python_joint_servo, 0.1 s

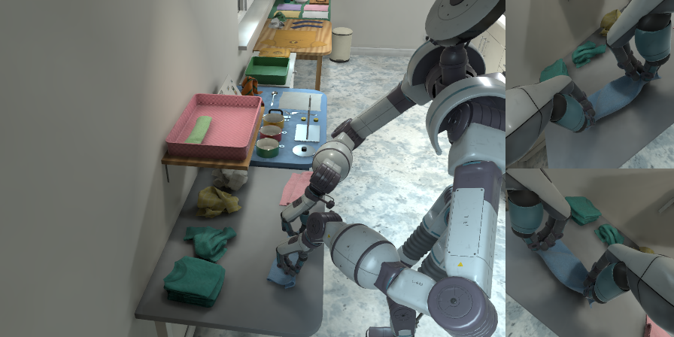R joints 50 23 -73 116 14 -90 67, 484 105 812, -13 0 -99, 98 18 -13, 0, tips 21 47 154, 30 67 156, 6 64 155. L joints 29 64 -47 125 30 -61 50, 481 265 809, -13 1 -99, -98 17 13, 0, tips 22 -54 152, 30 -71 154, 6 -63 154. Torso joints 535. Base. Camera 456 1285 1892, 13 -82 -56, -99 -15 -1
right.servo_j([0.870, 0.393, -1.280, 2.018, 0.246, -1.567, 1.172])
right.gripper.move(0.000)
right.move_thumb(0.021, 0.047, 0.154)
right.move_index(0.030, 0.067, 0.156)
right.move_middle(0.006, 0.064, 0.155)
left.servo_j([0.500, 1.116, -0.822, 2.189, 0.517, -1.063, 0.868])
left.gripper.move(0.000)
left.move_thumb(0.022, -0.054, 0.152)
left.move_index(0.030, -0.071, 0.154)
left.move_middle(0.006, -0.063, 0.154)
torso.move(0.535)
base.move(0.000, 0.000, 0.000)

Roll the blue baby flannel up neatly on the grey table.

right.servo_j([0.877, 0.386, -1.260, 2.026, 0.299, -1.601, 1.161])
right.move_thumb(0.022, 0.058, 0.150)
right.move_index(0.029, 0.058, 0.152)
right.move_middle(0.006, 0.060, 0.153)
left.servo_j([0.525, 1.119, -0.821, 2.198, 0.578, -1.111, 0.854])
left.move_thumb(0.023, -0.059, 0.151)
left.move_index(0.029, -0.067, 0.153)
left.move_middle(0.006, -0.063, 0.153)
